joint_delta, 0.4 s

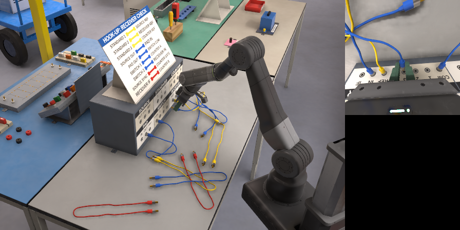R joints -19 44 77 17 34 -33, 666 183 74, 36 30 -89, -64 77 0, 14. Torso joints 451. Camera -656 863 1136, 72 -36 -60, -44 -90 0

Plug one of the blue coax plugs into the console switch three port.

R495510491500496504486
